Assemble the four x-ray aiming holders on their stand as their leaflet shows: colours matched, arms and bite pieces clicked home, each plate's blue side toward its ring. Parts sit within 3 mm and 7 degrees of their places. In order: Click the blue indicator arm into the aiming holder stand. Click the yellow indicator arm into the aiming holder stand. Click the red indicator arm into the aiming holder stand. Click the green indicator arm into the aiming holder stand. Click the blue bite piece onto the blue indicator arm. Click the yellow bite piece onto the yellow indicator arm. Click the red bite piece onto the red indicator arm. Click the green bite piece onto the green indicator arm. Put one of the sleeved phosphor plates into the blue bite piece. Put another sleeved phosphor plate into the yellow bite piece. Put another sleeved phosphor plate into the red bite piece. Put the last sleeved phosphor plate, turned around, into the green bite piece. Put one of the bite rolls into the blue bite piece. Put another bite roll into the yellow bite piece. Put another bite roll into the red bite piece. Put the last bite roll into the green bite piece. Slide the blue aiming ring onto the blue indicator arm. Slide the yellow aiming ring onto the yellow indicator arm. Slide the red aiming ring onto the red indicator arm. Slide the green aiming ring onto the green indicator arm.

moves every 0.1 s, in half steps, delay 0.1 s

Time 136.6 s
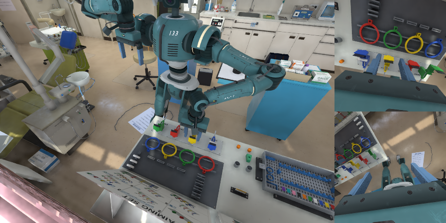C543 R461579424500600500422500562110e408535478 L527646365500600500408500540049e599580385

L388526484
L392528487
L392532487
L392536485
L393538483
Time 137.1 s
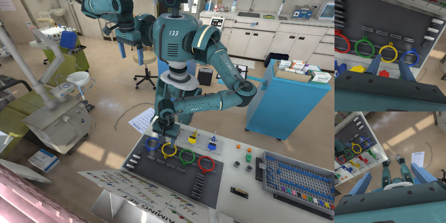C543 R461579424500600500422500562110e408535478 L498653361501600500408501540049e571590374

L397540484e393520498
L403542486
L410540488
L432534491
L452528492
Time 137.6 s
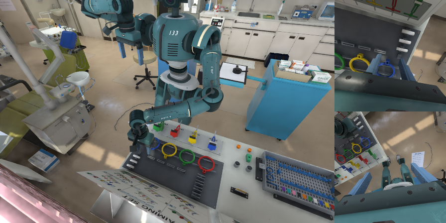C543 R461579424500600500422500562110e408535478 L470664358501600500408501540049e542597375

L473520493
L484512496
L492506498500500500500
L494504499
hold
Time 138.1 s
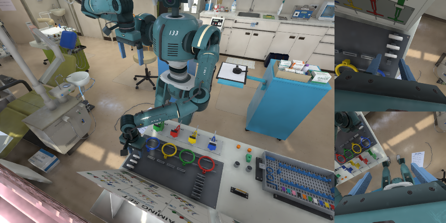C543 R461579424500600500422500562110e408535478 L463668357501600500408500540049e533599378

hold
hold
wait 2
L500508500
L502516500
L501524502
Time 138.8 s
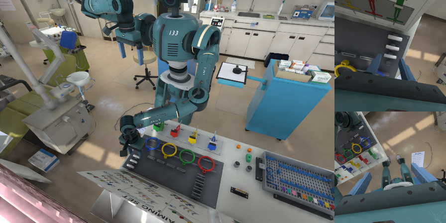C543 R461579424500600500422500562110e408535478 L462670357501600500408500540049e532599378

L500526500
L500524500
L500518500
L500510500
hold
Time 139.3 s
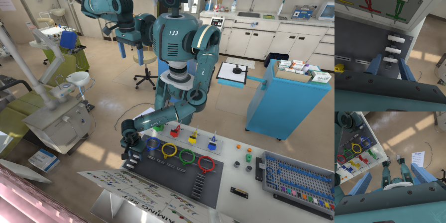C543 R461579424500600500422500562110e408535478 L462675357501600500408500540049e531602379

hold
L500500500500500500460
L500500500500500500460
L500500500500500500460
L500500500500500500462
hold
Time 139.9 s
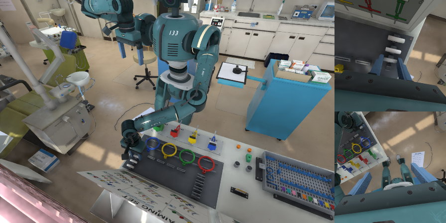C543 R461579424500600500422500562110e408535478 L462675357500600500408500540035e531602380

hold
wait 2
L504486501
L512470503
L529454507
L549444517e566472475
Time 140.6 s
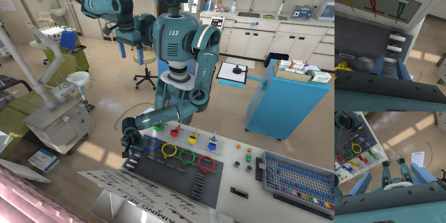C543 R461579424500600500422500562110e408535478 L464671357500600500408500540034e533601378

L573438523
L590440527
L599446531
L603450532
L605454533
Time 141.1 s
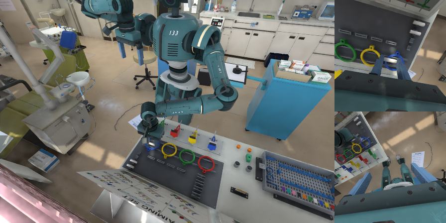C543 R461579424500600500422500562110e408535478 L486656363500600500408500540034e557594373

L607460533
L609466534
L611474534
L609486534
L605500533
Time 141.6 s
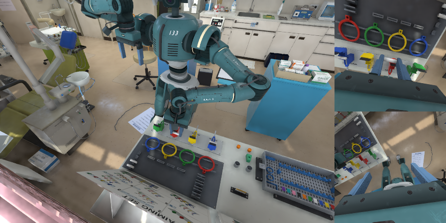C543 R461579424500600500422500562110e408535478 L515646372500600500408500540034e587585379

L590518529
L571534522
L548544514
L529544509
L515534506
